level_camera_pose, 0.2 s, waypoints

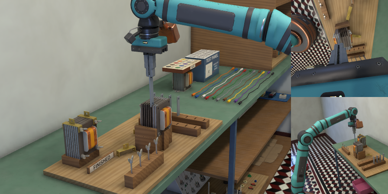R 7 346 1311, 2 100 4, -86 0 51, 3. Base. Camera 653, -1 31 95, 100 3 0
R502586578502600504414500551003 B500500500

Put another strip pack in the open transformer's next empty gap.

R502593578502600504414500551000
